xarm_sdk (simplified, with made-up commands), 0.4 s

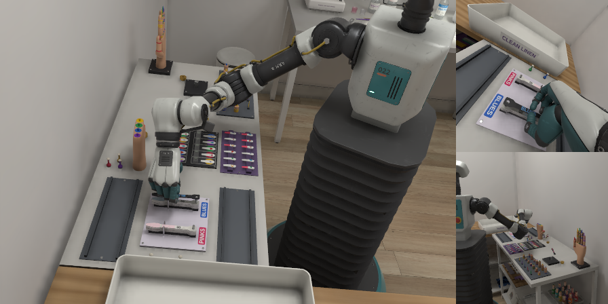R 495 -375 44, -6 13 -99, 92 40 -1, 0, tips 17 35 106, 19 55 108, 7 44 67, -10 41 60, -21 41 54. Base. Camera 1176 48 854, -72 -31 -63, -47 87 11
arm.set_servo_cartesian([495.2, -375.0, 44.3, -179.7, -8.5, 113.3])
arm.set_gripper_position(0)
arm.move_thumb(17.5, 35.5, 106.4)
arm.move_index(19.1, 55.1, 108.2)
arm.move_middle(6.6, 43.6, 67.2)
arm.move_ring(-9.5, 41.3, 59.6)
arm.move_little(-21.3, 40.6, 53.7)
base.move(0.0, 0.0, 0.0)

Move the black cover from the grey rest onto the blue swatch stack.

arm.set_servo_cartesian([494.7, -374.1, 35.6, -180.3, -8.9, 113.3])
arm.move_thumb(18.4, 38.2, 105.4)
arm.move_index(19.5, 52.2, 106.7)
arm.move_middle(6.6, 43.6, 67.1)
arm.move_ring(-9.7, 41.1, 60.0)
arm.move_little(-20.6, 39.8, 54.4)
base.move(0.2, 0.0, 0.0)
